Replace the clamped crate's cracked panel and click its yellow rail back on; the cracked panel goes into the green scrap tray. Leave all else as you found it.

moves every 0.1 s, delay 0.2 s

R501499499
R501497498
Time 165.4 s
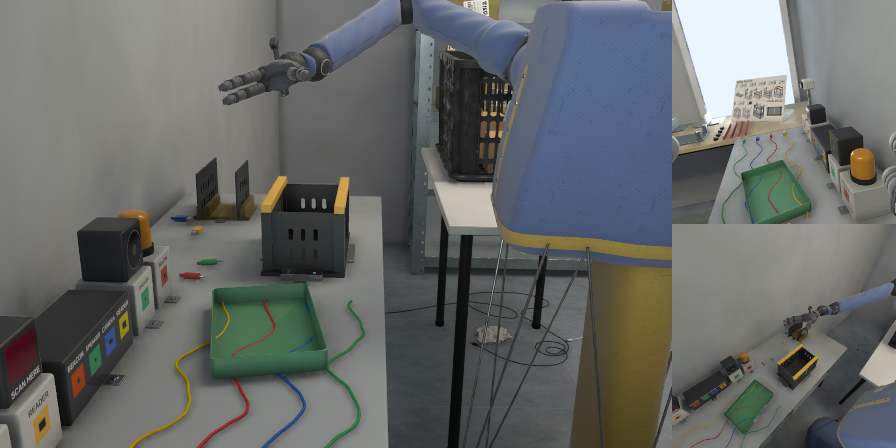C517 R463531615485506401404522516152t500408677i515590678m485590678e554486770

R501491498e500495501
R501484498e500487501
R501478498e501481501
R502474498e502481502
R501472499e503480502
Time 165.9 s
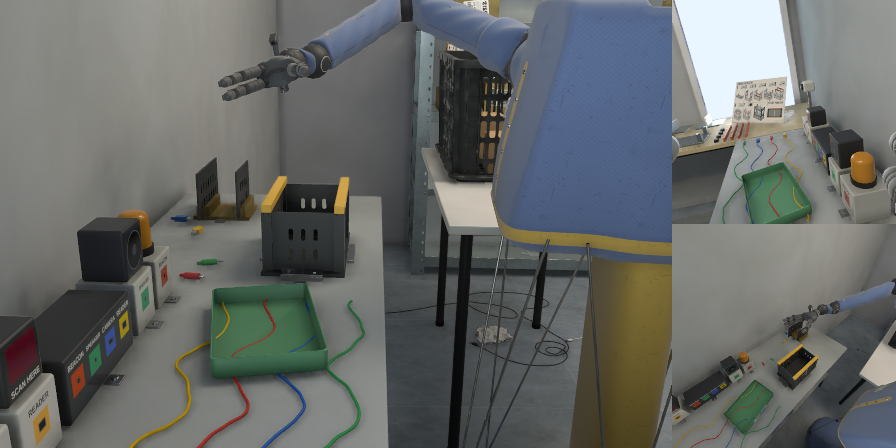C517 R462527615485506401404522516152t500408677i515590678m485590678e554481770

R501476499e501481502
R501478499e500481501
R501476498e501480501
R501479498e501483501
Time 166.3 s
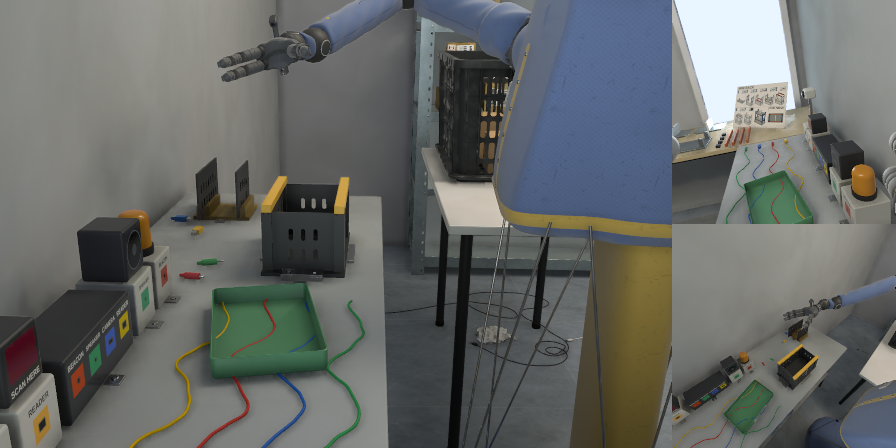C517 R463517615485506401404522516152t500408677i515590678m485590678e555471770

R501482498e500485501
R501481499e500485502
R501477499e501482502
R501477498e501481501
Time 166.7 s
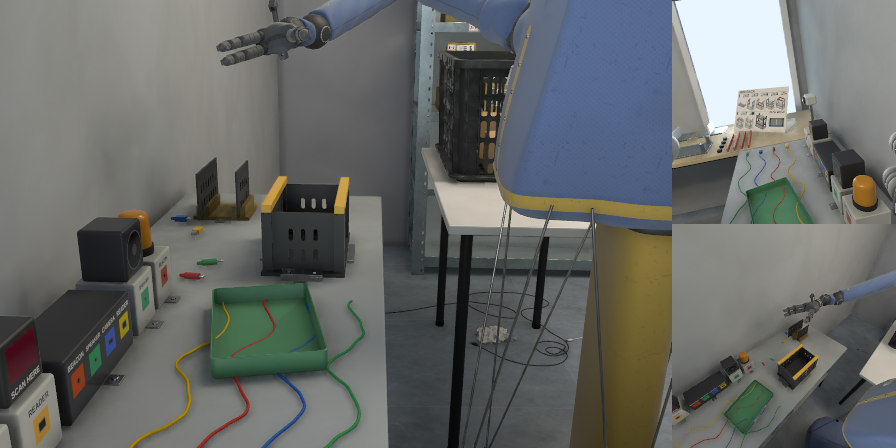C517 R462509615485506401404522516152t500408677i515590678m485590678e554463770

R502480498e500483501
R501481498e500483501
R501483498e499484501
R501488498e499488501
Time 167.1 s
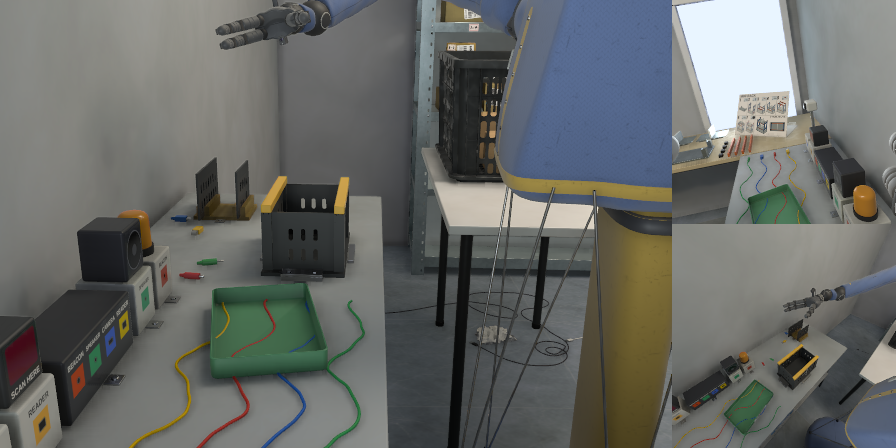C517 R463500615485506401404522516152t500408677i515590678m485590678e554455770

hold
hold
R501499499
hold
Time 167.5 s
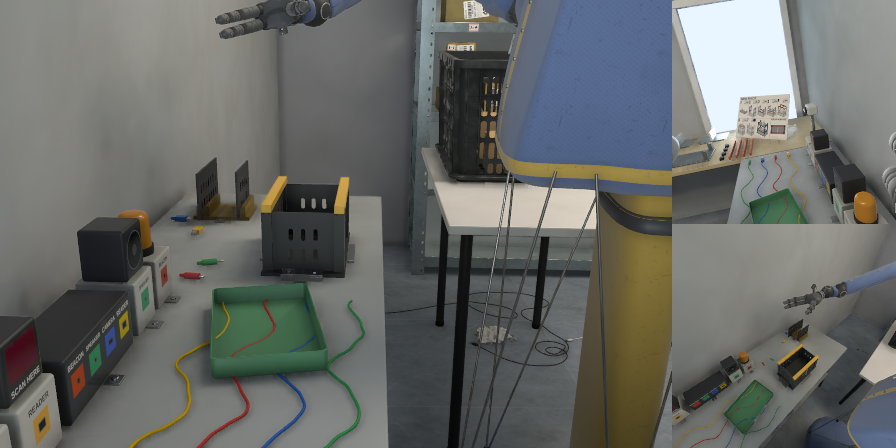C517 R463496615485506401404522516152t500408677i515590678m485590678e554451770

hold
B498502500
B491508500
B479518500
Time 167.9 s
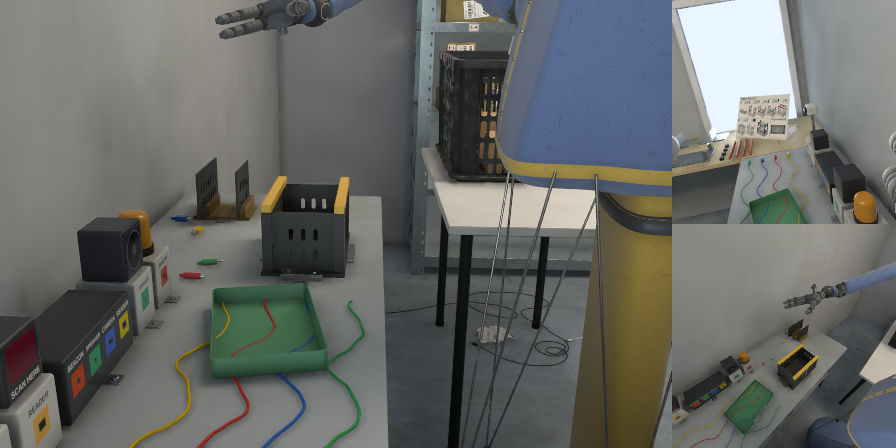C517 R463496615485506401404522516152t500408677i515590678m485590678e554451770

B468528500
B461535500
B458538500
B459536500
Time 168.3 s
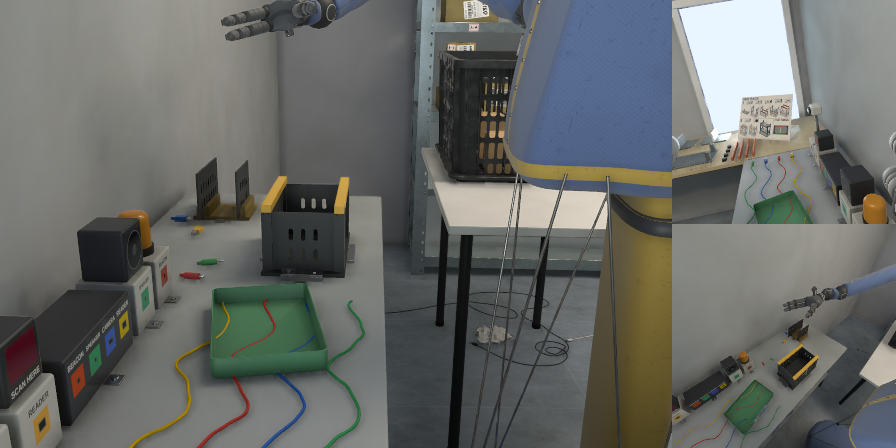C517 R471497606485506401404522516152t500408677i515590678m485590678e564450757

B465531500
B474523500
B486512500
hold
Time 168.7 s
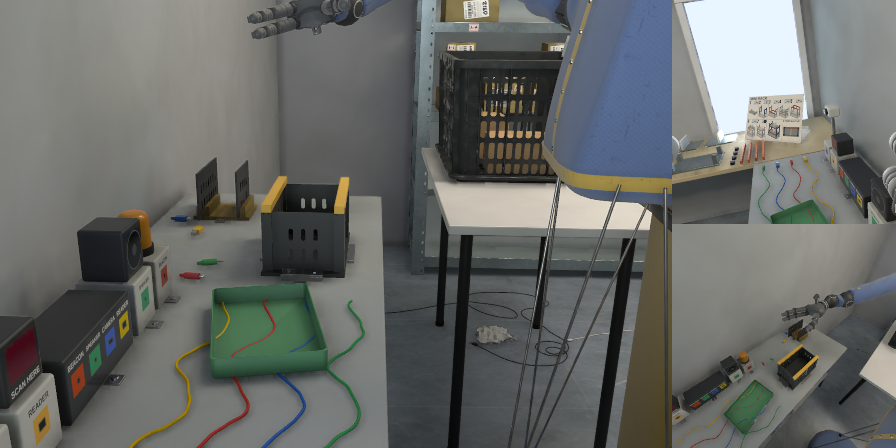C517 R485496588485506401404522516152t500408677i515590678m485590678e577451743

hold
hold
hold
hold
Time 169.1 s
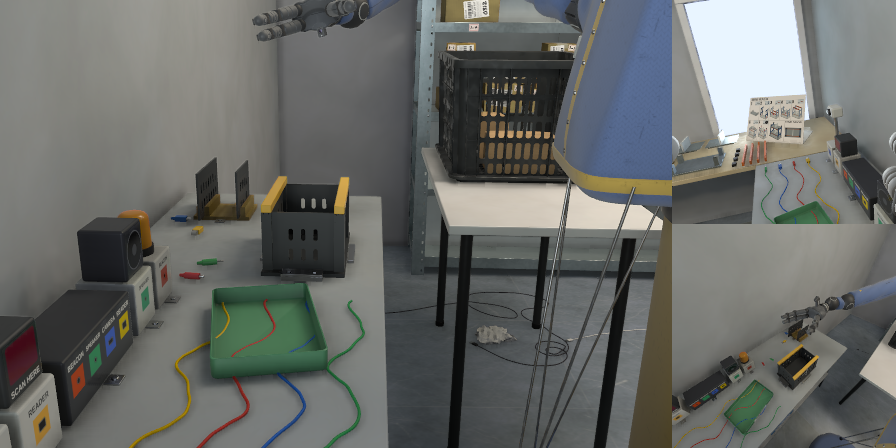C517 R485497588485506401404522516152t500408677i515590678m485590678e578451742

hold
hold
hold
R501500499500500497500t500506500i500494500m500494500e502506503
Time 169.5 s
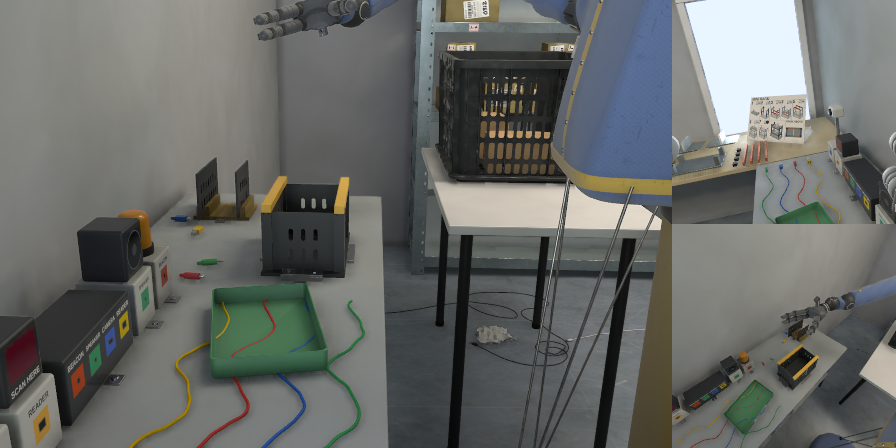C517 R487496586485506401404522516152t500408677i515590678m485590678e578451741

R502499499500501492500t500512500i500488500m500488500e504511506
R504500499500502485500e507515509
R504501501501503479500t500510499i500490499m500490499
R504503502501504471500t500507499i500489499m500489499
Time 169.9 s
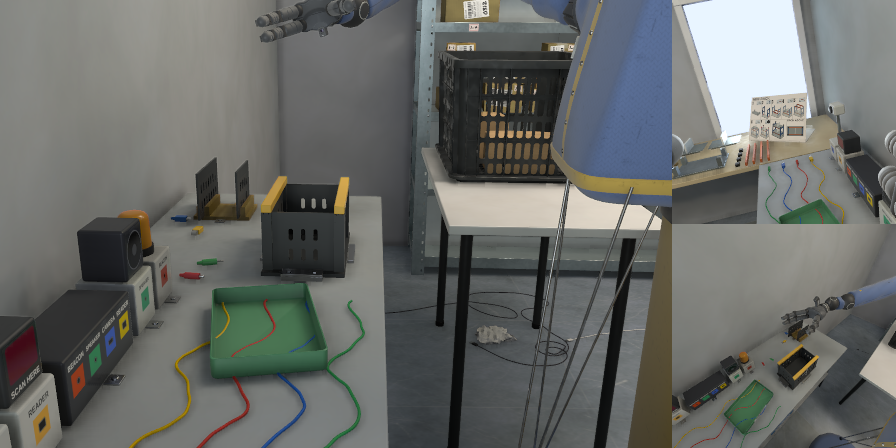C517 R486496587485507401406529517142t500417677i515581679m485581679e579454743

R504502502501505465500t500506500i500489500m500489500
R505504502501506461500t500506500i500488500m500488500e508497503
R505504503501506460500t500507500i500487500m500487500e507496502
R505506503501507461500t500508500i500488500m500488500e506497502
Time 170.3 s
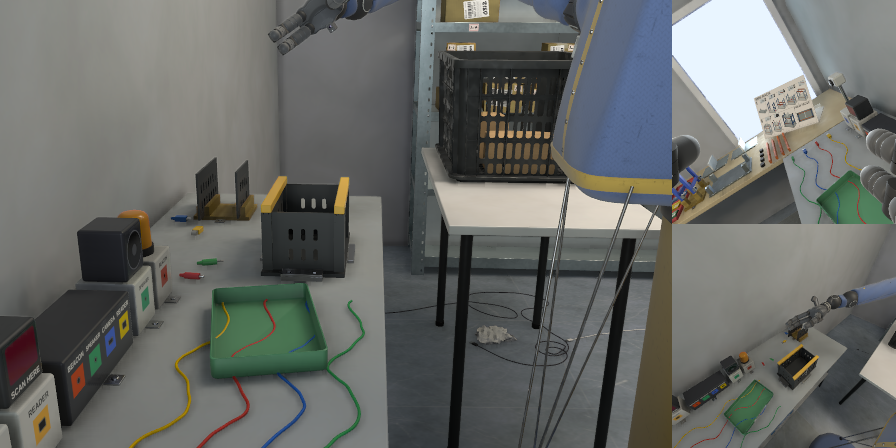C517 R488498588484515402429567522120t500426677i515569678m485569678e582454745

R505507503501509461500t500508500i500488500m500488500e506499503
R505508502501510460500t500508500i500488500m500488500e505499503
R505508502501511461500t500509500i500488500m500488500e504498501
R505509502501512461500t500509500i500488500m500488500e504498501
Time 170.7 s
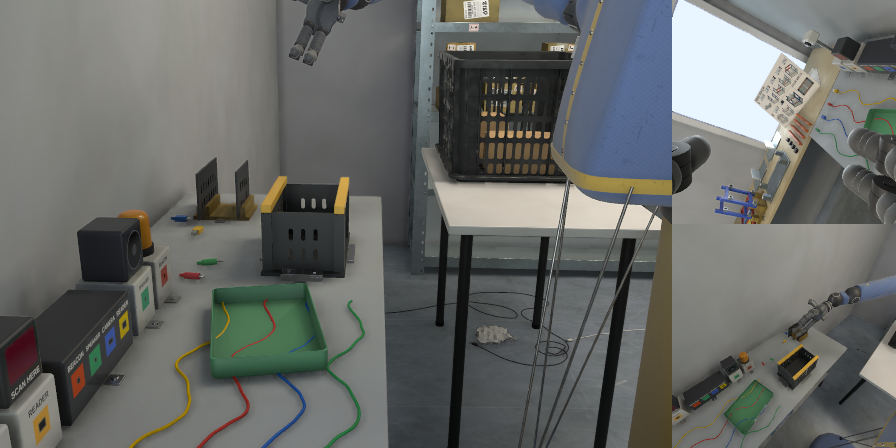C517 R489502590485525404480594528097t500435677i515554678m485554678e584453746

R505509502502512462500t500510500i500488500m500488500e503498501
R505510503502513462500t500510500i500495500m500495500e502499501
R505511503502514462500t500511500i500495500m500495500e501500501
R505512503502516463500t500512500e501499500
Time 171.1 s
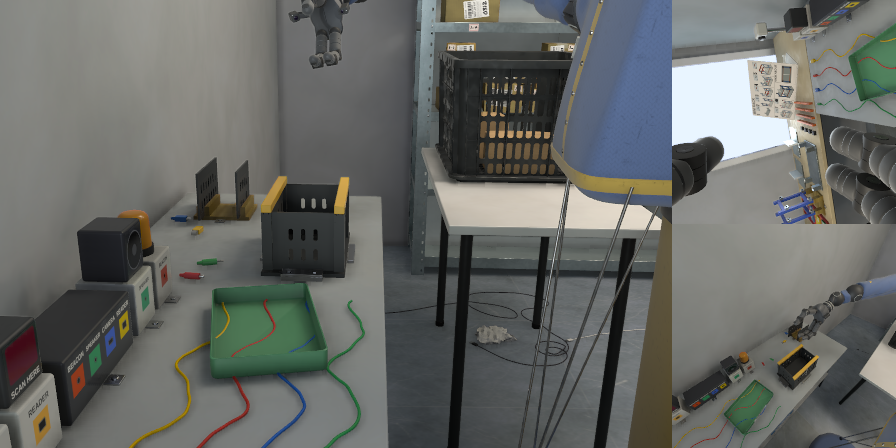C517 R491506592486535407538588528072t500446677i515541678m485541678e585451745

R505512502502517463500t500502500i500499500m500499500e500498499
R505512502502518463500t500507499i500492499m500492499e500500500
R505512502502518464500t500503500i500499500m500499500e499499499
R505513503502519465500t500507499i500496499m500496499e498500498
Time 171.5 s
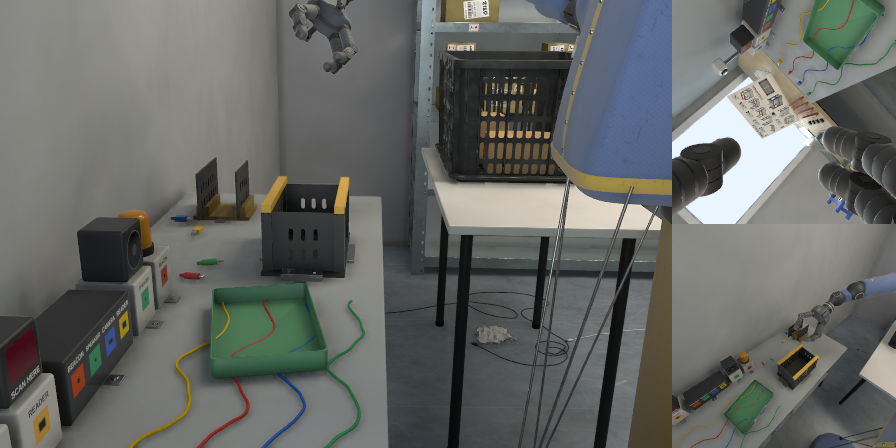C517 R493512594487544411583554515060t500455677i515538678m485538678e584451745

R505514502503520464500t500515497i500491498m500491498e497500499
R505514502503521465500t500502500i500502500m500502500e497500499
R505514502503522466500i500504501m500504501e496499497
R505515503503523467500e497499498
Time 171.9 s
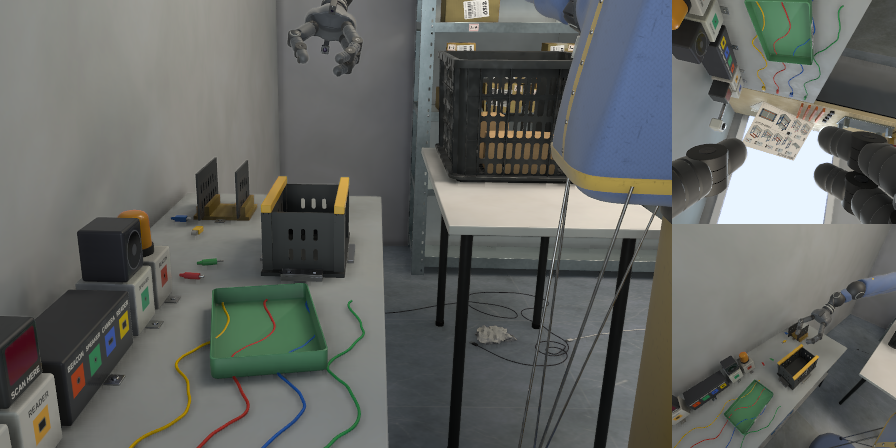C517 R494518596489553416599505489042t500466675i515531677m485531677e583450744

R505515503503523467500e495499497
R505516502503524468500e494500497
R504516502503525468500e494501497
R505517502503526469500e494502497
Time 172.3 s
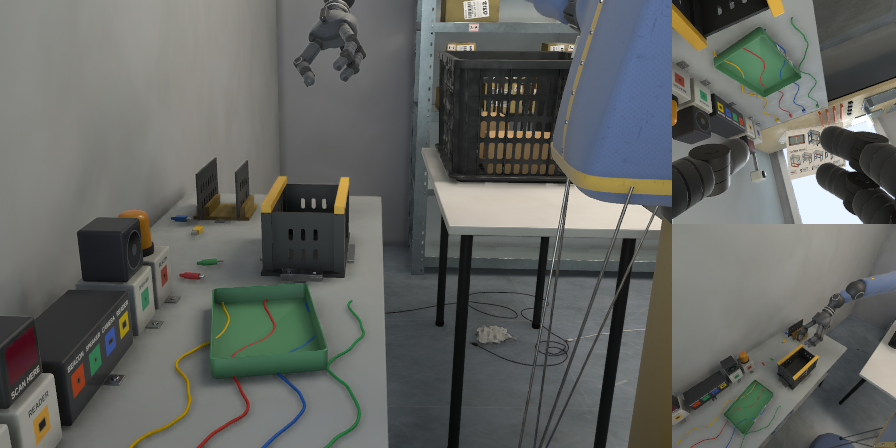C517 R496525598490562422582461458052t500462676i515537678m485537678e581449743

R505517503504527469500e493501496
R505517502504527470500e492500496
R504517502504528471500e491501495
R504518502504529472500e491502496
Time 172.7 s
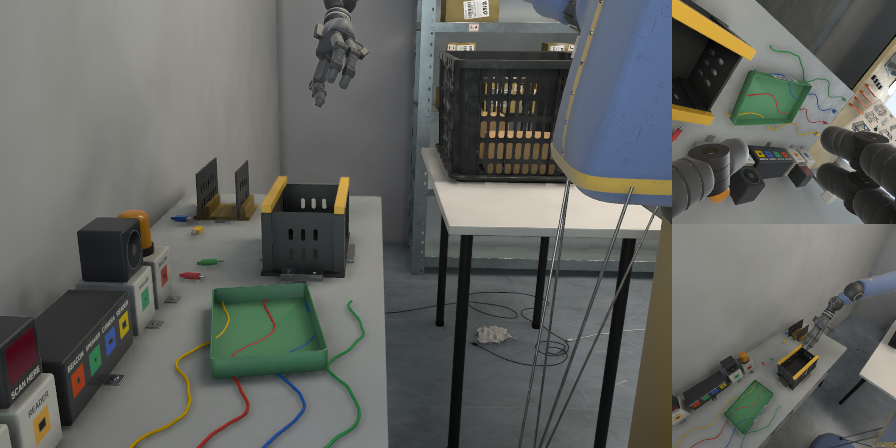C517 R497533599491570429536435433052t500462676i515537678m485537678e577449741

R505518502504530473500e492502496
R505519502504530474500e491503495
R505519503505531474500e490503495
R505519502505531475500e488503493
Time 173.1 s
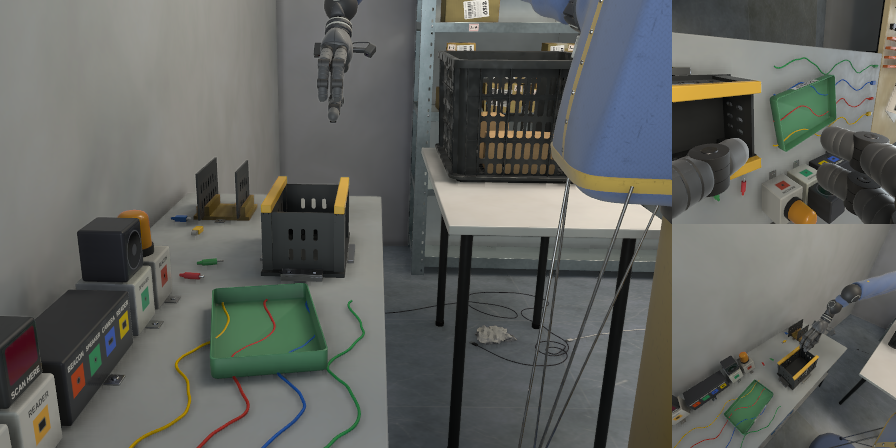C517 R499542601492576436478436426052t500462676i515537678m485537678e573450739

R505519502505532476500e489504494
R505520502505533476500e488506494
R505521503505533477500e488505494
R505521502505533479500e488505493
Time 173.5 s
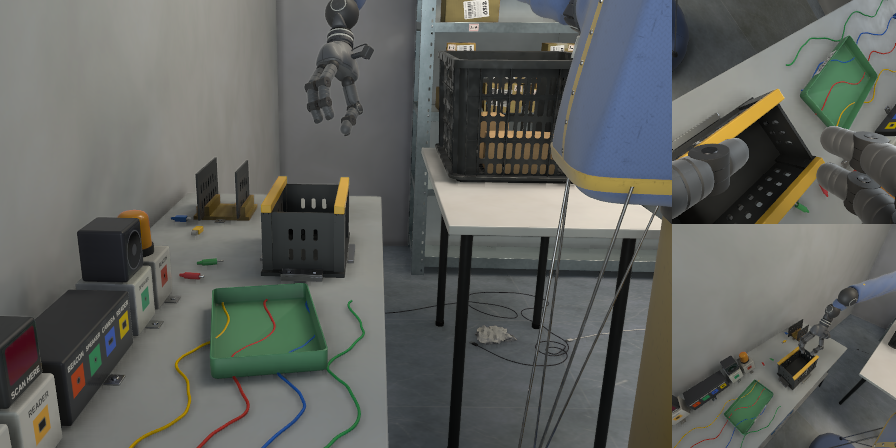C517 R500551603494583444428458445052t500462676i515537678m485537678e568451736

R505520502505533480500e489505494
R504516502505528483500
R503513501504523486500
R503509500503515491500
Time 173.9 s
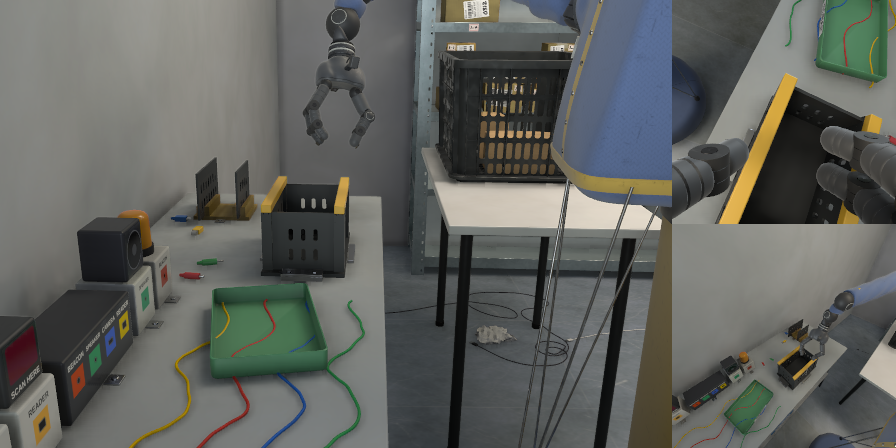C517 R502560605496588452402487485052t500462676i515537678m485537678e563453732

R502505500502509495500
R501501499501504498500
hold
hold
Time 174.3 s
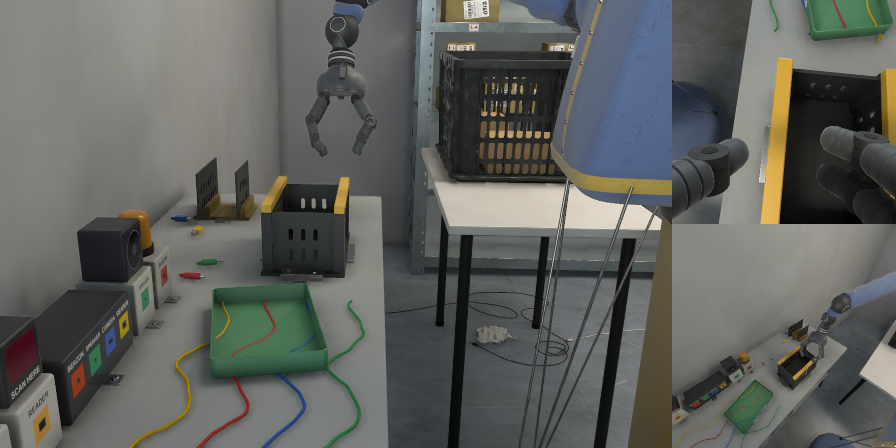C517 R503564605498590456400500504052t500462676i515537678m485537678e561454731

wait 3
R502498498
R502498497
hold
R501498498
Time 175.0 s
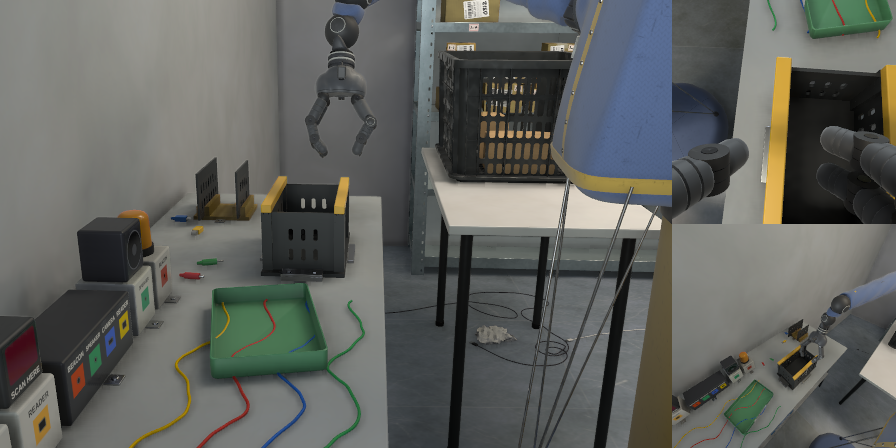C517 R503564605498590456400500505052t500462676i515537678m485537678e561454731

hold
R501499499t500503500i500497500m500497500
R502502499t500504500i500495500m500495500
R502507498t500504500
R502515498501501500500t500504500i500495500m500495500e496506499
